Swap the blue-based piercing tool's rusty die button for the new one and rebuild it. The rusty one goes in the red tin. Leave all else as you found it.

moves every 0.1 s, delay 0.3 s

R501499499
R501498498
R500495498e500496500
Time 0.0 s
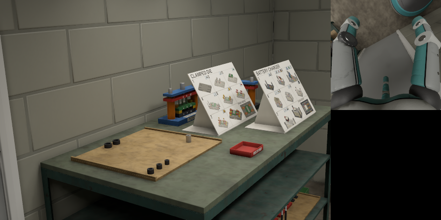C514 R301573405500600500412500548158t500410647i585472647m553573647r447573647l415472647e271504307

R500491499e500491500
R501486499e500486500
R501483498e500482500
R501479498e500479500
R500475499e500479500
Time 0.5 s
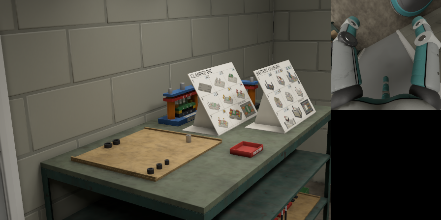C514 R301571405500600500412500548158t500410647i585472647m553573647r447573647l415472647e271502307

R500473499e500480500
R501475499e500480500
R501478499e500480500
R501480498e500480500
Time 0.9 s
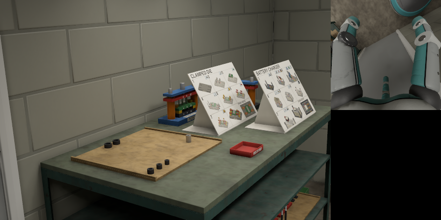C514 R301562404500600500412500548158t500410647i585472647m553573647r447573647l415472647e271493307

R501481498e500480500
R501480499e500480500
R500480499e500480500
R500478499e500480500
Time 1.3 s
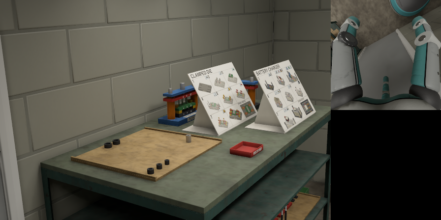C514 R301552404500600500412500548158t500410647i585472647m553573647r447573647l415472647e271485307

R501479498e500480500
R501480498e500480500
R501479498e500480500
R501479499e500480500
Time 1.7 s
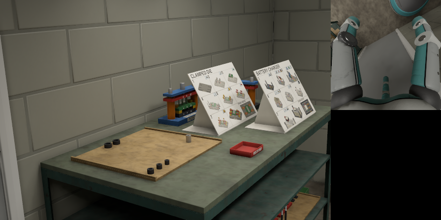C514 R301543405500600500412500548158t500410647i585472647m553573647r447573647l415472647e271476307

R501480499e500480500
R500481499e500480500
R500479498e500480500
R501479498e500480500
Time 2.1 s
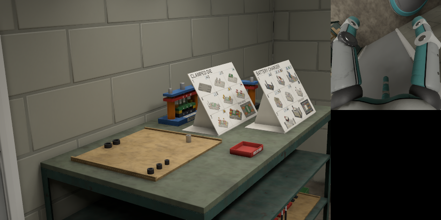C514 R301535405500600500412500548158t500410647i585472647m553573647r447573647l415472647e271467307

R501479498e500480500
R501479499e500480500
R501479499e500480500
R501480498e500480500
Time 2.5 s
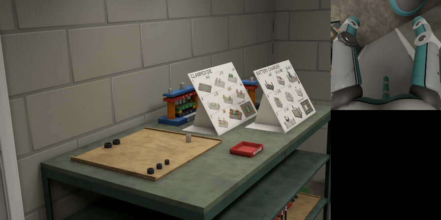C514 R301526405500600500412500548158t500410647i585472647m553573647r447573647l415472647e271458307

R501479498e500480500
R501479498e500480500
R500479498e500480500
R500480498e500480500
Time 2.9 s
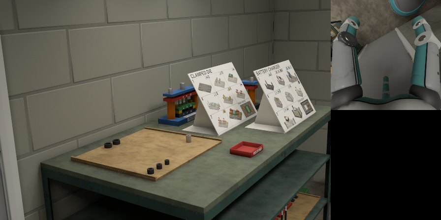C514 R301517405500600500412500548158t500410647i585472647m553573647r447573647l415472647e271450307

R501480499e500480500
R501482499e500480500
R501485498e500480500
R501490498e500485500
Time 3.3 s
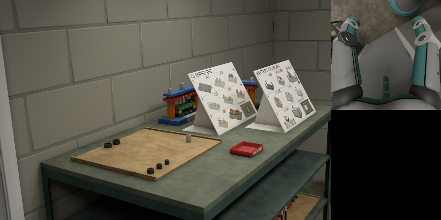C514 R301508404500600500412500548158t500410647i585472647m553573647r447573647l415472647e271441307

R501494498e500493500
hold
hold
R503505496500502500500
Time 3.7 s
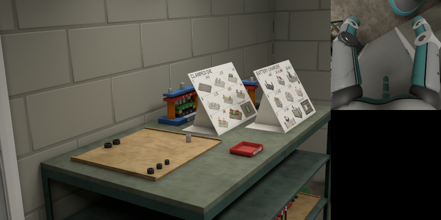C514 R301502405500600500412500548158t500410647i585472647m553573647r447573647l415472647e271433307

R505514493500504500500
R507522491500508500500
R509528489501511500500
R511532487501514500500
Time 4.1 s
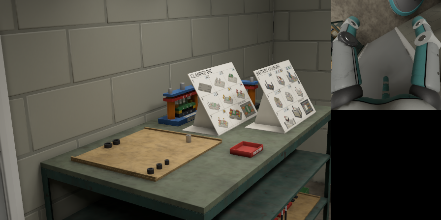C514 R301503404500600500413500549158t500410647i585472647m553573647r447573647l415472647e271432307

R511534486500516500500
R511534487500517500500
R511533488500518500500
R510532488500518500500
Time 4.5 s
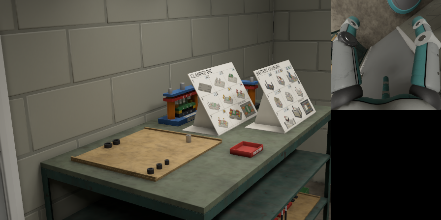C514 R305515400500600500422500562158t500410647i585472647m553573647r447573647l415472647e271432306

R510532487500518500500
R511533487500517500500
R511534487500516500500
R510532488501514500500
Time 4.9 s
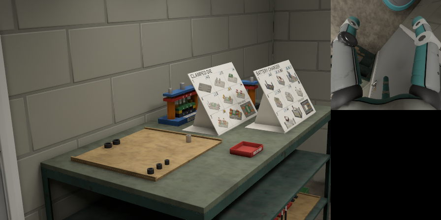C514 R309530395500600500441500581158t500410647i585472647m553573647r447573647l415472647e272432307

R509528489501512499500
R507522491500508499500
R505515493500504500500
R503507496
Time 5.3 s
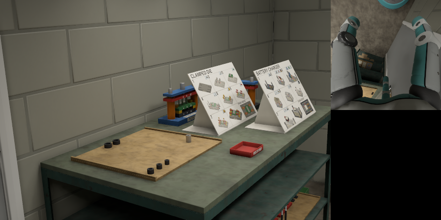C514 R314545390500600500462499593158t500410647i585472647m553573647r447573647l415472647e274433311

hold
R500499498500500500500
hold
hold
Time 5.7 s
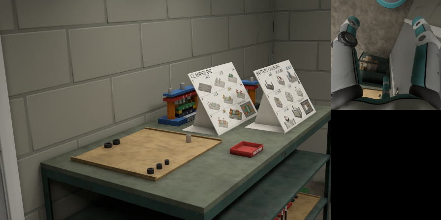C514 R316553388500600501470499595158t500410647i585472647m553573647r447573647l415472647e276433313

R500499499
R500498499
R501498498
hold
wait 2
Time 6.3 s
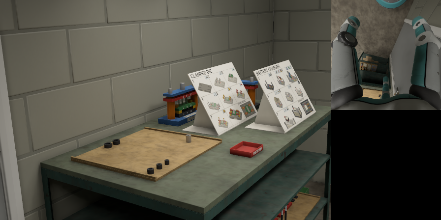C514 R316552388500600500470500595158t500410647i585472647m553573647r447573647l415472647e275433313

B501499500
B503497501
B507493502
B512489503
B516485504
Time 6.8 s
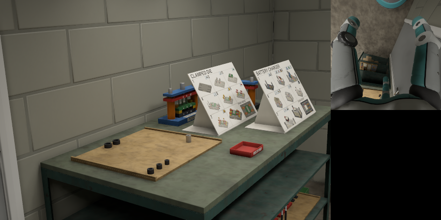C514 R316552388500600500470500595158t500410647i585472647m553573647r447573647l415472647e276433313

R502500500 B519482505
B522478506
B526475507
B530472508
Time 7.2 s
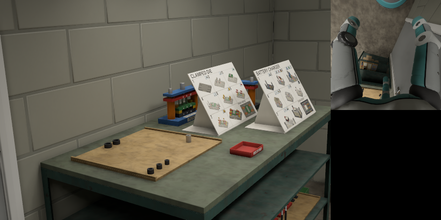C514 R323552390500600501469500595158t500410647i585472647m553573647r447573647l415472647e281433315

B533469509
B535466510
B538464510
B541461511
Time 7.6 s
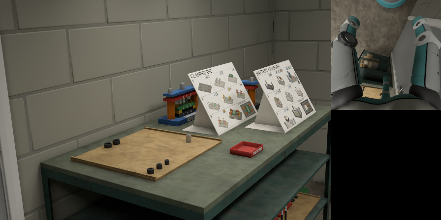C514 R336552397500600501467500594158t500410647i585472647m553573647r447573647l415472647e295433320

B544459512
B546456512
B548455512
B550453513
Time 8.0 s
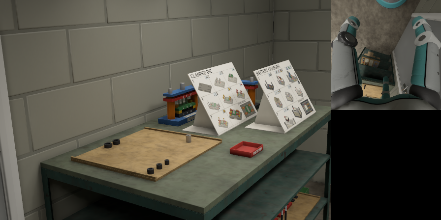C514 R355552407500600500464500593158t500410647i585472647m553573647r447573647l415472647e316433328

B551452514
B552451514
B553450514
B554450514
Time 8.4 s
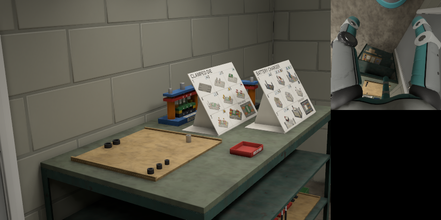C514 R378552420500600500460500592158t500410647i585472647m553573647r447573647l415472647e342433339

B554449515
B554449515
B553449514
B553450514
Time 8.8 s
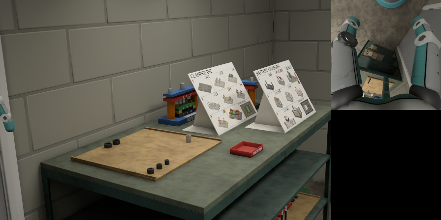C514 R402552435500600500456500590158t500410647i585472647m553573647r447573647l415472647e370433353

B552451514
B551452514
B550454513
B548455513
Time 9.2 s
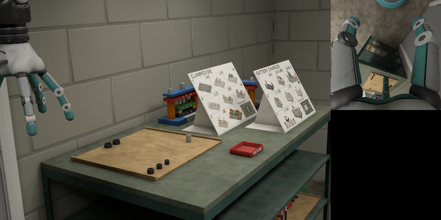C514 R427552451500600500452500588158t500410647i585472647m553573647r447573647l415472647e398433368

B546456512
B544458512
B541461511
B538464510
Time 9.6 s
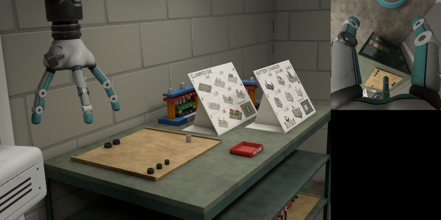C514 R448552467500600500449500586158t500410647i585472647m553573647r447573647l415472647e423433383

B536466509
B533469509
B530472508
B526475507
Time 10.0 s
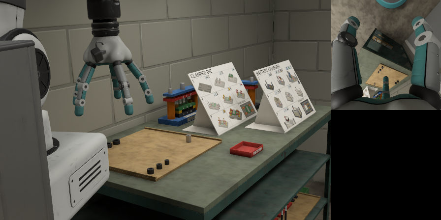C514 R465552481500600500446500584158t500410647i585472647m553573647r447573647l415472647e443433396

B523478506
B519482505
B515485504
B511489504
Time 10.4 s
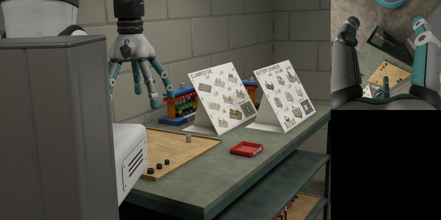C514 R477552491500600500444500583158t500410647i585472647m553573647r447573647l415472647e458433406

B508492503
hold
B502498500
B501497501
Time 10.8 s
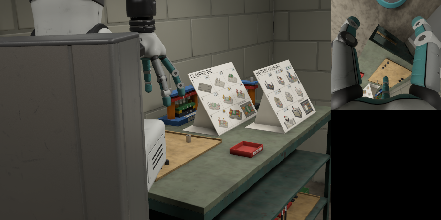C514 R483552496500600500443500582158t500410647i585472647m553573647r447573647l415472647e466433412

B502493503
B504490505
B506486507
B507483508
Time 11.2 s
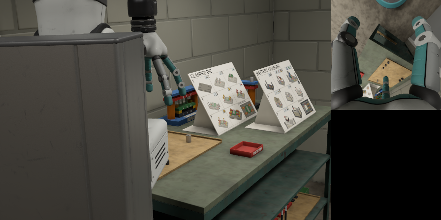C514 R483552497500600500443500582158t500410647i585472647m553573647r447573647l415472647e467433413

B508479510
B509476511
B510474513
B512471514
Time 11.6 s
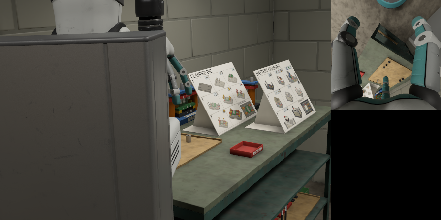C514 R488552498500600500441500581158t500410647i585472647m553573647r447573647l415472647e473433414

B513467516
B514464517
B515462519
B517459520
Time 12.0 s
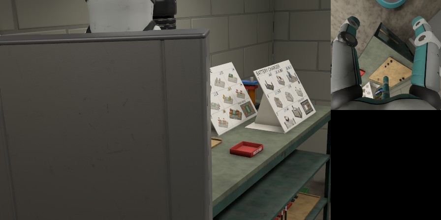C514 R496552502500600500438500578158t500410647i585472647m553573647r447573647l415472647e484433417

B518456521
B519453522
B519451524
B521449525
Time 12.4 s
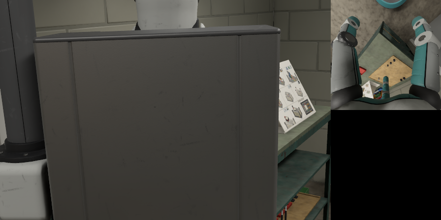C514 R508552507500600500433500574158t500410647i585472647m553573647r447573647l415472647e499433421

B522447526
B523444527
B523442528
B524441529
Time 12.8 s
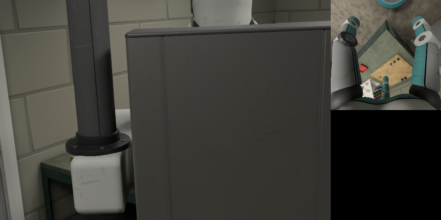C514 R522552515500600500428500569158t500410647i585472647m553573647r447573647l415472647e519433429

B525439529
B526437530
B526436531
B527435532
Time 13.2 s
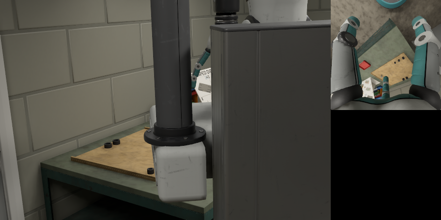C514 R537552525500600500422500563158t500410647i585472647m553573647r447573647l415472647e542433439

B528433533
B528432533
B528432533
B529431533
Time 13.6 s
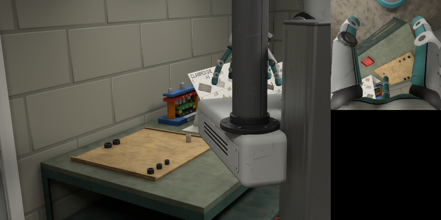C514 R553552538500600500417500555158t500410647i585472647m553573647r447573647l415472647e566433453

B529430534
B529430534
B529430534
B529430534
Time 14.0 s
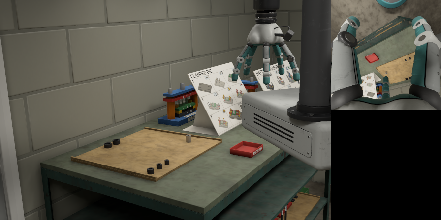C514 R569552554500600500411500546158t500410647i585472647m553573647r447573647l415472647e590433470

B529430534
B529430534
B529431534
B529431534
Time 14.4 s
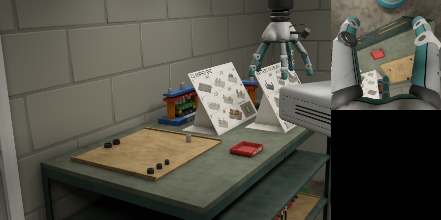C514 R584552572500600500407500537158t500410647i585472647m553573647r447573647l415472647e613433490

B528432533
B527433532
B527434532
B527435532
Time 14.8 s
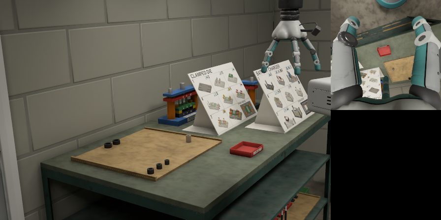C514 R596552590500600500404500527158t500410647i585472647m553573647r447573647l415472647e634433512

B526437531
B525438530
B525440529
B524442528
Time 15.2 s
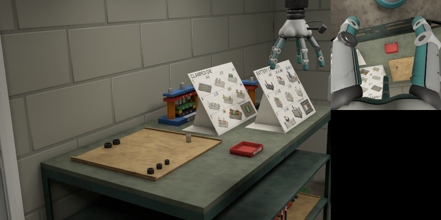C514 R606552609500600500402500517158t500410647i585472647m553573647r447573647l415472647e651433535

B523443527
B522445527
B522448526
B521450524
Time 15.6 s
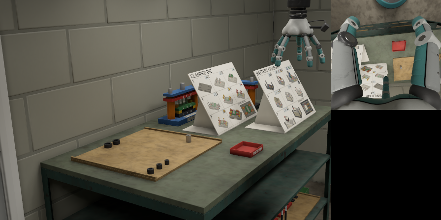C514 R613552627500600500400500509158t500410647i585472647m553573647r447573647l415472647e665433558

B519452523
B518455522
B517458520
B516460519
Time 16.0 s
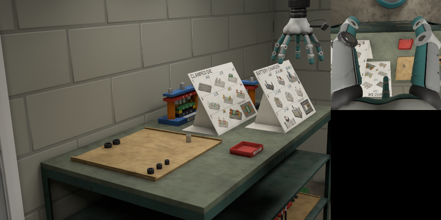C514 R618552643500600500400500501158t500410647i585472647m553573647r447573647l415472647e675433579

B514463518
B513466517
B512469515
B511472513
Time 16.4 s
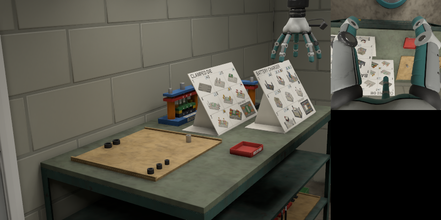C514 R621552656500600500400500495158t500410647i585472647m553573647r447573647l415472647e682433596

B510475512
B509478511
B507482509
B506485507
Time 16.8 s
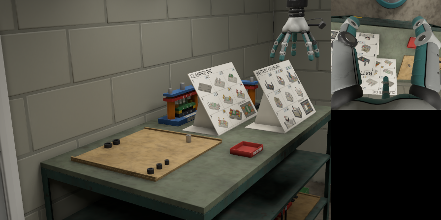C514 R623552665500600500400500490158t500410647i585472647m553573647r447573647l415472647e687433609

B504488506
B503491504
B502495502
hold
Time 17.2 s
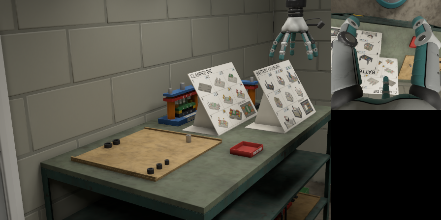C514 R623552671500600500401500488158t500410647i585472647m553573647r447573647l415472647e689433616

hold
hold
hold
hold
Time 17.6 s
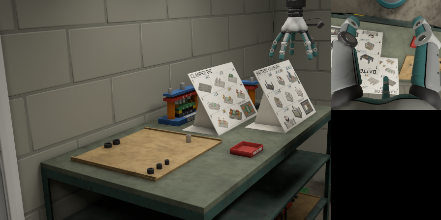C514 R624552672500600500401500487158t500410647i585472647m553573647r447573647l415472647e690433619

B501499500
B506494502
B516484504
B526473507
B534465508
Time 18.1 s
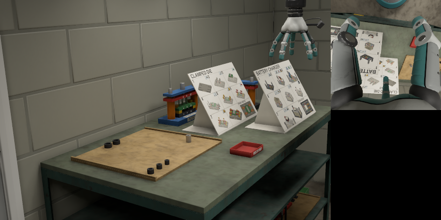C514 R623552672500600500401500487158t500410647i585472647m553573647r447573647l415472647e690433619

B539461510
B541459510
B540460510
B535465509
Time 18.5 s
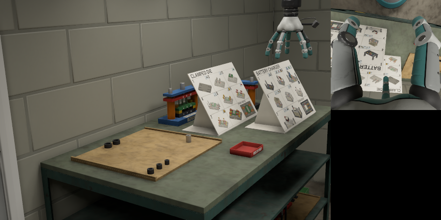C514 R621552685499600500401499485158t500410647i585472647m553573647r447573647l415472647e688433633

B528472508
B519481505
B509491502
hold
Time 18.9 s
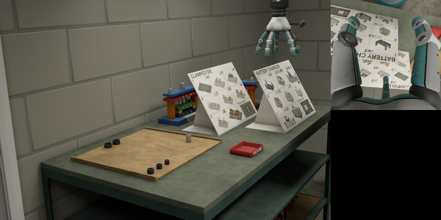C514 R615552707500600500402500483158t500410647i585472647m553573647r447573647l415472647e684433656

hold
hold
hold
hold
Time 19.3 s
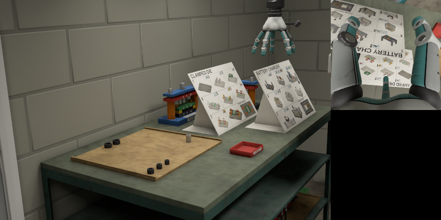C514 R614552713500600500402499482158t500410647i585472647m553573647r447573647l415472647e684433663

hold
hold
hold
R500499501t500503500i497501500m498498500r502498500l503501500
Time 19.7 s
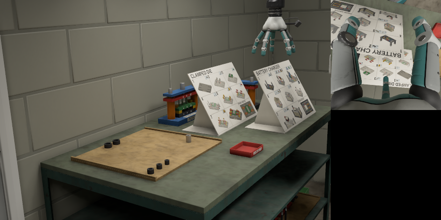C514 R614552712500600500402500482158t500410647i585472647m553573647r447573647l415472647e683433663

R499499503t500506500i494502500m496495500r504495500l506502500
R498500505500501500500t500509500i492503500m495493500r505493500l508503500
R497500506500502501500t500510500i491503500m494492500r506492500l509503500
R496499507t500509500i490503500m494492500r506492500l510503500
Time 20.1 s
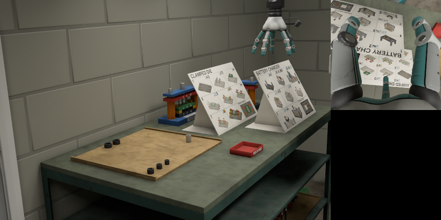C514 R614552713500600500402500482158t500411647i585472647m552572647r448572647l415472647e683433663

R496498507501501501500t500507500i490503500m494491500r506491500l510503500
R496499508501502501500t500505500i490503500m494491500r506491500l510503500
R495499509501503501500t500505500i490503500m494491500r506491500l510503500
R493499511501503501500t500506500i490503500m494491500r506491500l510503500
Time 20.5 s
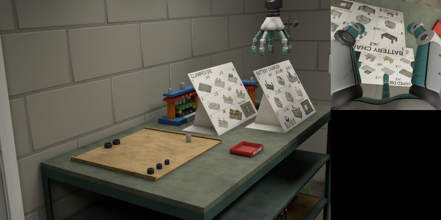C514 R612552715499600500401499483138t500423647i573476647m545562647r455562647l427476647e681434665

R493499511501503501500t500507500i490504500m494491500r506491500l510504500
R492500512501504502500t500508500i489504500m493491500r507491500l511504500
R491499513501505502500t500509500i489504500m493491500r507491500l511504500
R491499514501505502500t500509500i489503500m493491500r507491500l511503500
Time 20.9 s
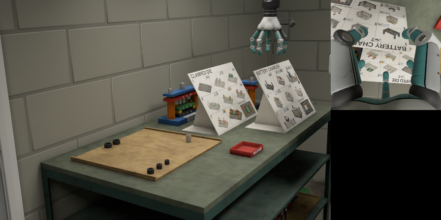C514 R609552719498600502401498487116t500430647i561480647m538552647r462552647l439480647e679434667

R491499514501505502500t500509500i489503500m493491500r507491500l511503500
R490499514501505502500t500508500i489503500m493490500r507490500l511503500
R490499514501506503500t500509500i489504500m493490500r507490500l511504500
R490499514502506503500t500510500i489504500m493490500r507490500l511504500
